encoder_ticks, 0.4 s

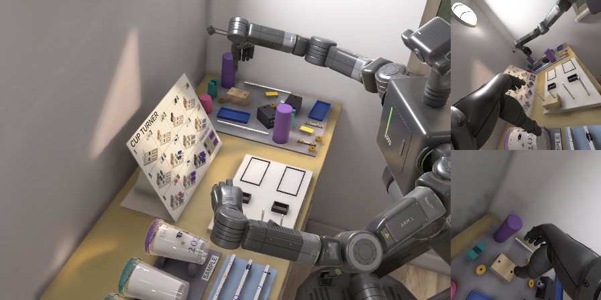R joints 71 63 -50 64 33 -111 93, 447 -660 969, -4 -1 -100, -34 -94 2, 66, tips 15 7 124, 21 87 126, 4 88 125, -12 88 122, -27 86 110. L joints 76 30 -42 49 116 -97 -77, 570 178 1025, -3 -45 -89, 11 89 -45, 96, tips 15 12 123, 21 -106 124, 4 -106 125, -13 -107 122, -28 -104 102. Torso joints 274. Base. Camera 740 1152 2029, -11 -77 -63, -99 10 6
2854,2768,1476,2774,2422,790,3106,66,15,7,124,21,87,126,4,88,125,-12,88,122,-27,86,110,2909,2390,1566,2604,3370,948,1177,96,15,12,123,21,-106,124,4,-106,125,-13,-107,122,-28,-104,102,274,0,0,2048

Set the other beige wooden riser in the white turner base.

2738,2743,1510,2785,2450,797,3290,66,15,6,124,21,88,126,4,88,125,-12,89,122,-28,90,109,2909,2390,1566,2605,3370,948,1177,96,15,12,123,21,-106,124,4,-106,125,-13,-107,122,-28,-104,102,274,0,0,2048
